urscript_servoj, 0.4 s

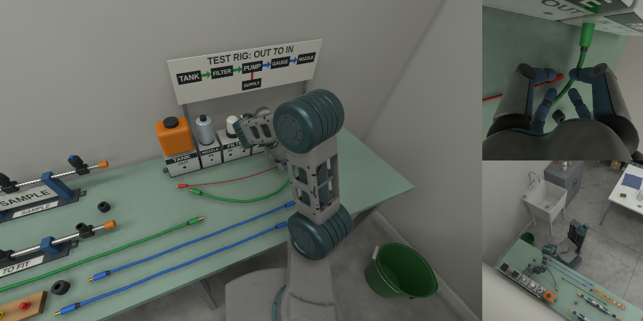R joints 15 -47 17 121 50 37 112, 575 -77 39, 23 -58 -78, -44 -78 44, 38, tips 0 -29 158, 29 0 157, 0 29 157, -29 0 157. Torso joints 503. Base. Head -4 47. Camera 20 158 634, 68 -5 -73, -7 -100 0
servoj([0.2636, -0.8258, 0.3002, 2.1155, 0.8753, 0.6455, 1.9516])
rq_move(194)
set_thumb([0.000, -0.029, 0.158])
set_index([0.029, 0.000, 0.157])
set_middle([0.000, 0.029, 0.157])
set_ring([-0.029, 0.000, 0.157])
set_torso([0.503])
set_base([0.000, 0.000, 0.0000])
set_head([-0.0665, 0.8217])

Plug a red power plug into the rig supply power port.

servoj([0.2707, -0.8235, 0.3344, 2.1294, 0.8524, 0.6045, 1.9877])
rq_move(208)
set_thumb([0.000, -0.024, 0.157])
set_index([0.024, 0.000, 0.157])
set_middle([0.000, 0.025, 0.157])
set_ring([-0.024, 0.000, 0.157])
set_base([0.000, 0.000, -0.0004])
